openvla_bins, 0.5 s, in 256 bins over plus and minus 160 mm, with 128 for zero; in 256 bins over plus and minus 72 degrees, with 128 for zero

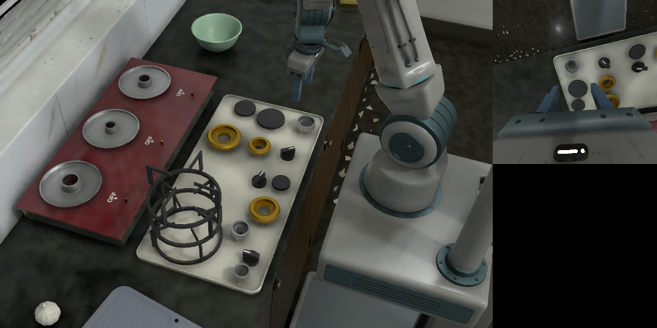R 133 -186 1410, -3 64 77, -45 67 -58, 62. Camera 1067, 1 -67 -74

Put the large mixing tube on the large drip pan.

141 149 150 124 132 130 143
